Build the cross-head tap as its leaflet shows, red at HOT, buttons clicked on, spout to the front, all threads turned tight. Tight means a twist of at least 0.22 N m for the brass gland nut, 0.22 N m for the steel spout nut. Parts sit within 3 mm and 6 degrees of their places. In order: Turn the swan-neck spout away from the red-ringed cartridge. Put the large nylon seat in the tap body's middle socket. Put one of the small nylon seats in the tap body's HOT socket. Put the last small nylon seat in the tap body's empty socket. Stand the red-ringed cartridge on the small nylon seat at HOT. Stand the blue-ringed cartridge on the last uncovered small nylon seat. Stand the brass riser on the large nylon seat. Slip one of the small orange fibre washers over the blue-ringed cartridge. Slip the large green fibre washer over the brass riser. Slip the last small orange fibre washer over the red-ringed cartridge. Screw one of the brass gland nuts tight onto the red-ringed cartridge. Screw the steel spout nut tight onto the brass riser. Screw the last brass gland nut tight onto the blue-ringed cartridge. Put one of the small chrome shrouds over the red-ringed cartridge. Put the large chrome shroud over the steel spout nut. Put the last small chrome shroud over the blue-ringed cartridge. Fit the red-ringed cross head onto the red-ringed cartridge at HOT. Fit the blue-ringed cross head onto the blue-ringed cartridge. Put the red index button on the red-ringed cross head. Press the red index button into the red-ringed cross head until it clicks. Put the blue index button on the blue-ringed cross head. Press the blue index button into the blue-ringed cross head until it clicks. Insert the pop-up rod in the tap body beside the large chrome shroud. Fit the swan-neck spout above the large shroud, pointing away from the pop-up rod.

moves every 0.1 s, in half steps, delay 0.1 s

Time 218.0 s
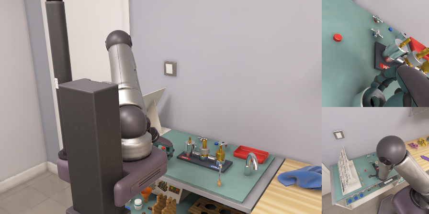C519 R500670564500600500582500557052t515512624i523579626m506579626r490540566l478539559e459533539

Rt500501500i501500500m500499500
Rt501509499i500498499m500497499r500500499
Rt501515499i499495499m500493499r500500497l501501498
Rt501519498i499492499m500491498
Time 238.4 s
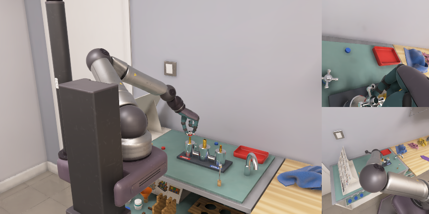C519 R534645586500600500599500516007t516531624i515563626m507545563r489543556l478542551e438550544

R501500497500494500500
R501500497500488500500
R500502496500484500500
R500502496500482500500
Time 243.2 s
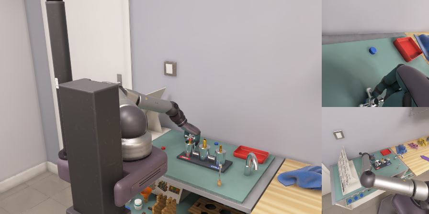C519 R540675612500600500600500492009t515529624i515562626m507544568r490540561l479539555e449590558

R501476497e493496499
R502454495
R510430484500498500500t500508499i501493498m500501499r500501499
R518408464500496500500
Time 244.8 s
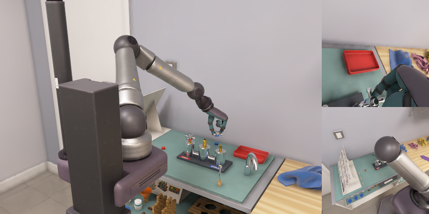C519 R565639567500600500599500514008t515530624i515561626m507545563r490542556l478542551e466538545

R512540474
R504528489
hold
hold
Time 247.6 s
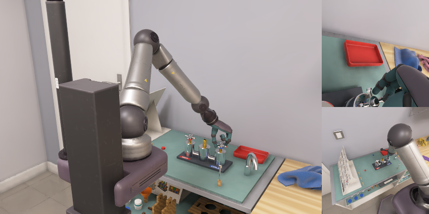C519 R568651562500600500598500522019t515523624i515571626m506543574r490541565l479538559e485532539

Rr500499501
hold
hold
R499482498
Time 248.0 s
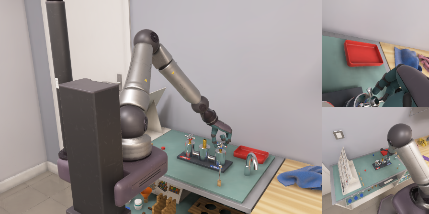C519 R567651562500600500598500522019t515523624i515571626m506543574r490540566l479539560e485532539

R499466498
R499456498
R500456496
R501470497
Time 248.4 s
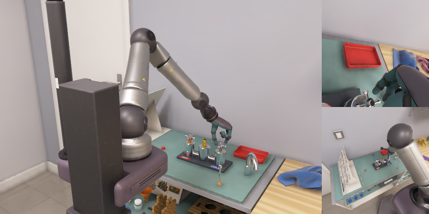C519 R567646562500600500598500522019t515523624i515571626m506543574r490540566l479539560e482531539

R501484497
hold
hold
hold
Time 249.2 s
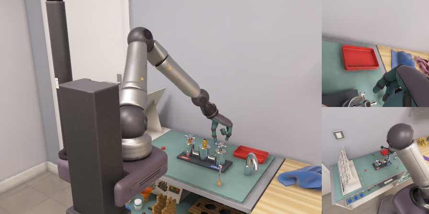C519 R567643562500600500598500522028t515518625i515578627m506543574r490540566l479539560e480530538

Rt501474497i501523497
hold
hold
hold
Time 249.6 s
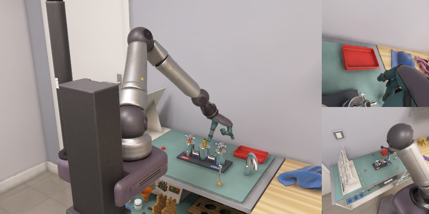C519 R567643562500600500598500522070t515489623i515604624m506543574r490540566l479539560e480530538

hold
R487486506500496500500t500511501i500488501
R469476519500492500500
R440476541500486500500t500513500i500488498
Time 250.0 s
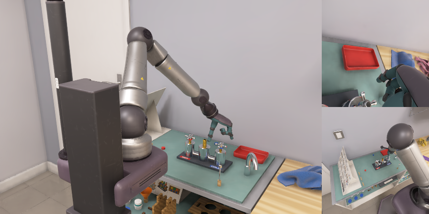C519 R567643562500600500597500523060t516494624i515596626m506543574r490540566l479539560e479530538

R413490558500480500500t500510495i500489488
R395500571500474500500t500512488i501487482
R387506578500472500500t500512484i501490486
R385508578500472500500t501511488i501491494
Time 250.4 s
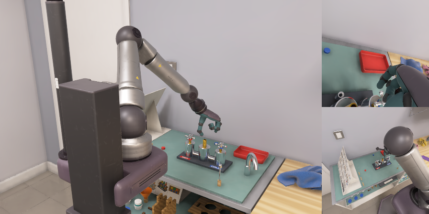C519 R553641572500600500594500534035t516511616i516578610m506543574r490540566l479539560e469529537

R385508578500472500500t501511493i500497499
R383508579501472502500t500502498i500496500
R385506578501472502500t500503499
R385508578501472502500t500502500e427522496
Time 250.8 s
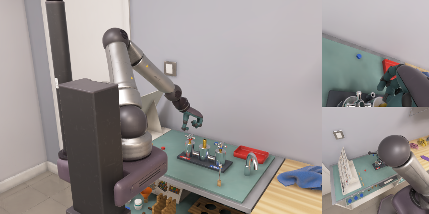C519 R534642586500600499588500548023t517520607i517572608m506543574r490540566l479539560e457530537

R385510578500472500500i500499500
R387522578500472500500t500501499i500497499m500500499
R391538573502474499500t500501500i500499500m500501500
R404566563501476502500m500500501
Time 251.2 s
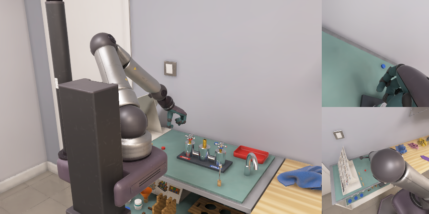C519 R515645599501600499579500562019t517523606i517569607m506544574r490540566l479539560e445535536

R423590551501482502500i500501500m500500501
R446610535501486502500
R469618519
R486606507
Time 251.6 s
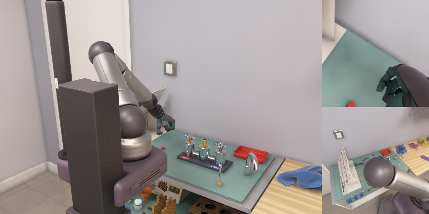C519 R503660607500600499572501569018t517523607i517570607m506544575r490540566l479539560e442543541

R494582501
R497548499
R499522498
hold
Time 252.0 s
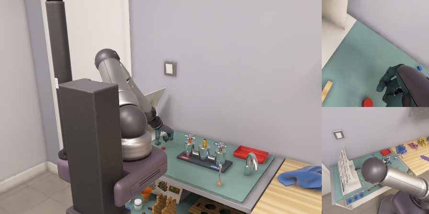C519 R501673608500600499571500570019t517523607i517570607m506544575r490540566l479539560e446551548

hold
hold
R501514497
R501528497
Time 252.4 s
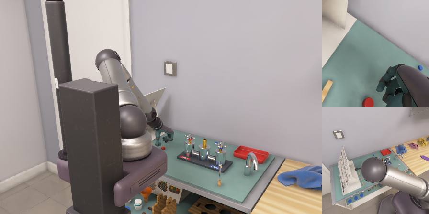C519 R501673608500600500571500570019t517523607i517570607m506544575r490540566l479539560e446551548

R503540496
R501536497t501505500i501495501
R503526496
R501514497i501495500
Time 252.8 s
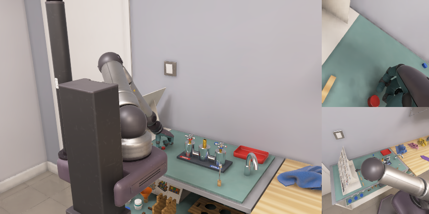C519 R501679608500600500571500570015t517526607i518568608m506544575r490540566l479539560e448555551

R501506497t500502500i500494500
Ri500495500
Rt500502500i500495500
Rt500499499i500499499
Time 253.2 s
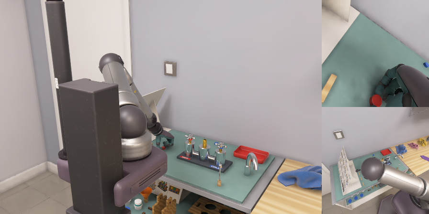C519 R502680608500600500571500570009t517529607i518562608m506544575r490540566l479539560e449556551

Rt500502498i500497498m500500498r500501499l500500499
Rt501504498i501495498m500500497r500500497l500500497
Rt501505498i501495498m500500497
Rt500505499i501493498m500500497r500500497l501500497
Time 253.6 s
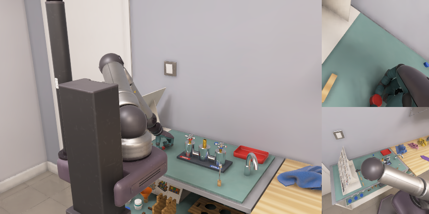C519 R502681608500600500571500570008t518530606i518562607m506544572r491540564l479539558e449556551

R498498496m500500497r500500497
R498492496t500505498m500500497l501501498
R500480496m500500497r500500497l500500498
R503460496
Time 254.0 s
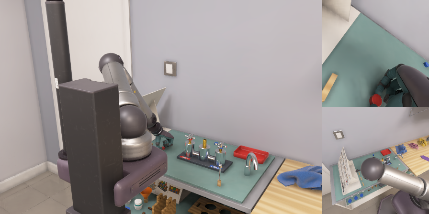C519 R501680608500600500571500570007t518531606i518562608m506544568r491540561l479540555e449556551

R512434492m500500497r499500497l500500498
R523412484
R541402471m500500497r500501498l500501498
R561404457
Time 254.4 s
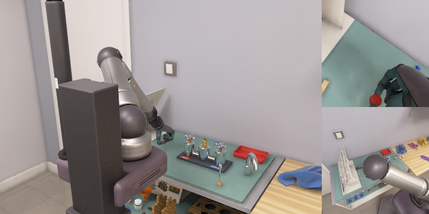C519 R503670607500600500571500570007t518531607i518562608m506544565r490540558l479540553e448549548

R576412445
R584420439m500501499r499502499l500501499
R589424436
R589426436
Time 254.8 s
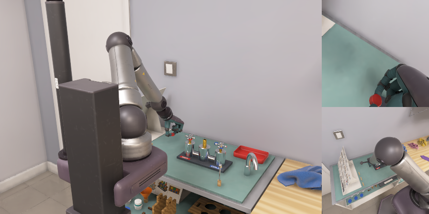C519 R515656599500600500571500570007t518531607i518562608m506544563r490542556l478541551e459534541

R589432436
R587444437
R572470447
R549504463
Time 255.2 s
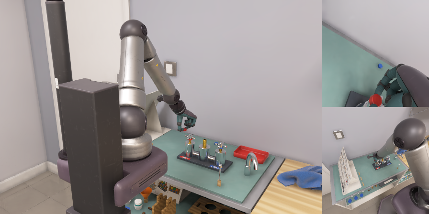C519 R530645589500600500571500570007t518531607i518562608m506545563r490542556l478542551e474523531

R524522481
R509522491
hold
hold
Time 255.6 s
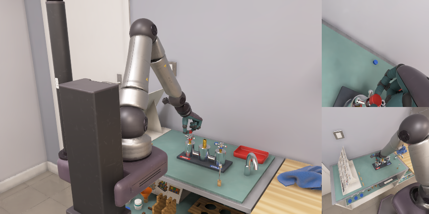C519 R534648586500600500571500570007t518531607i518562608m506545563r490542556l478542551e483522529

hold
hold
R501502497
R502504495
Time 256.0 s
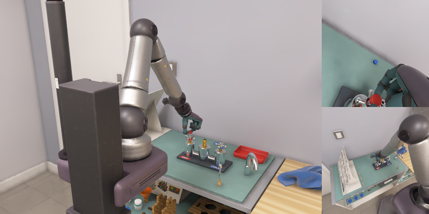C519 R534648586500600500571500570007t518531607i518562608m506545563r490542556l478542551e484522529

R502512495
R502518495t500503498i501494497
R501518497t500501499i500498499
R501512497t500499500i500501500
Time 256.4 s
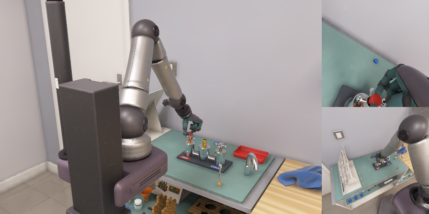C519 R535650585500600500571500570008t518531607i518562608m506545563r490542556l478542551e485523530

Rt500496501i500503500
R501500497t500494501i500505500
Rt499493501i499506499m500499505r500500503l500499504
Rt499498499m500498507r500499504l500499503
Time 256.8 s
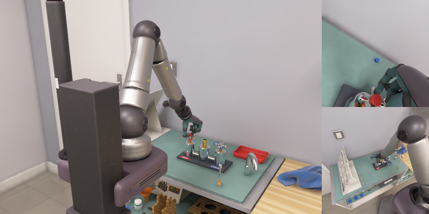C519 R535651585500600500571500570015t518526607i518566608m506545563r490542556l478541551e486524531

Ri500501500m500499507r500498507l501498506
Rt500502499m500500506l500500503
R501492497r500501503l500500503
R501482497r500500502
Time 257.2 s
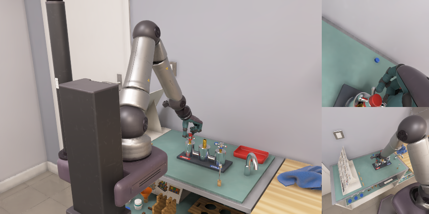C519 R535651585500600500571500570016t517525606i517569608m506543572r490540563l478540557e486524531

R501476497t500504500i500495500m500500501r500500502l501499503
R501478497m500500501r500499502l501499502
R498484496t500504500i500495500
Ri501495500
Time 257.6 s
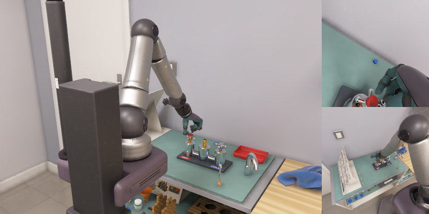C519 R535648585500600500571500570010t517528606i518564608m506543574r490540566l479539560e485522529

Rt501502500i501495500
R501498497t501502500i501495500
R501502497t500503500i500496500
R501506497t500504500
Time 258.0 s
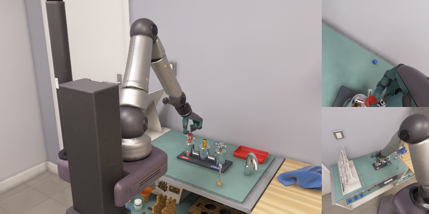C519 R535647585500600500571500570004t518532607i519558608m506543574r490540566l479539560e484522529

R501512497t500504500
R500518496t500504500
R500520496t500500499i501498499
R496522493t500503497i501495497m500500498r500500498l500500498
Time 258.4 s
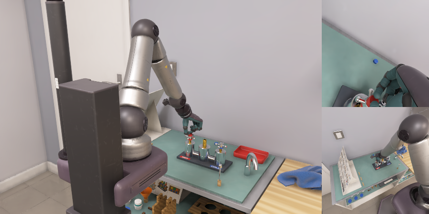C519 R535649585500600500571500570000t518536606i519556608m506543574r490540566l479539560e485522529

R496522493t501507496i502492496m500500497r500500497l501500497
Rt501508496i501492496m500500497r500500497
R496510493t501506498i501494498m500500497r500500497l501501497
R497498495t501504499i500496500m500500497r500500497
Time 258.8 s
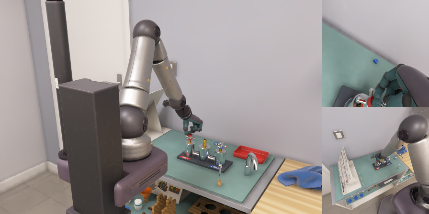C519 R535650585500600501571499570000t518540602i520552603m506543571r490540563l479539557e486523530

R498488496t501502500i500498501r500500498l500500499
R498480496t500496503i499505503m500500502r500500502l501500501
R498476496t499489503i498514503m500500502r500500502l500499504
Rt499487503i498516502m500500502r500500502
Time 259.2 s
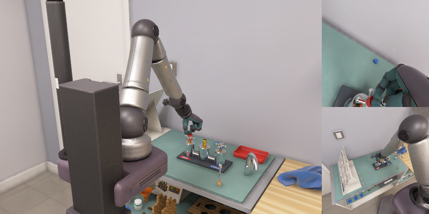C519 R534648585500600500571500570000t518538605i519554606m506543570r490540562l479540556e485523530

R501490497t499490502i498511501m500500502r500500502l500500502
Rt500495500m500500504r500500502l500500501
Rr500500502l500500501
hold
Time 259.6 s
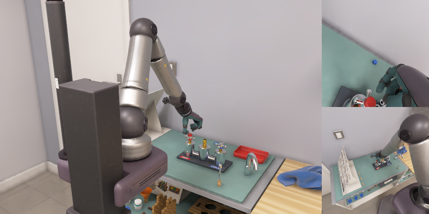C519 R535647585500600500571500570015t517526607i517568608m506543574r490540565l479539559e484521528

hold
R509480505500502500500t500498500i500502500
R520466515500504500500
R545478538502510499500t499498500
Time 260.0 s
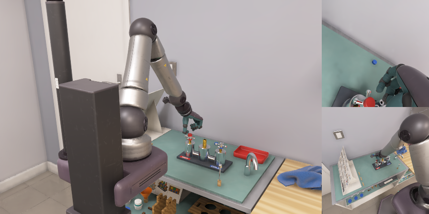C519 R535646586500600499572501570017t518525606i517570608m506543575r490540566l479539560e483521528

R568508558500516500500
R585540574500522500500
R593554581500524500500
R594558583502524499500
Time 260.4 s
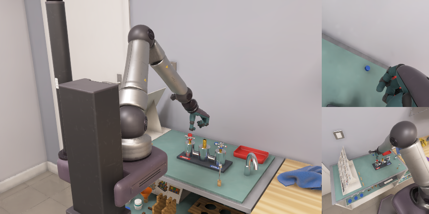C519 R546647595500600499578501563018t517523606i517570608m506543575r490540566l479539560e481528536

R595558581502524499500e498634592
R596558582502524499500e502648586
R593560581502524499500e509656573
R586566576501522497500
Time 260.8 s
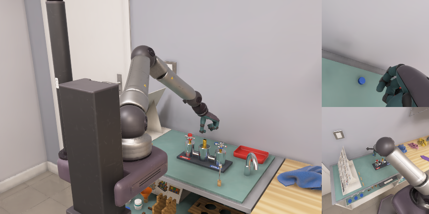C519 R562657609499600499586501552018t517523606i517570608m506543575r490540566l479539560e481549551

R574574564501520497500
R552574543
R529566524502508499500
R512542507
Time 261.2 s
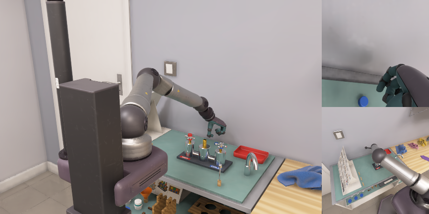C519 R573669620500600499590501543018t517523606i517570608m506543575r490540566l479539560e485573560

R504522500
hold
hold
hold
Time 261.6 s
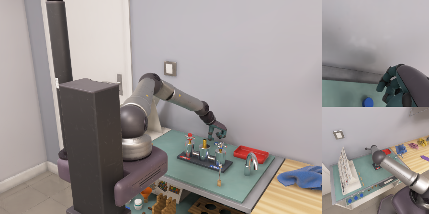C519 R574673620500600500591500542018t517523606i517570608m506543575r490540566l479539560e487579560

hold
R501512497
R501528497
R501538497
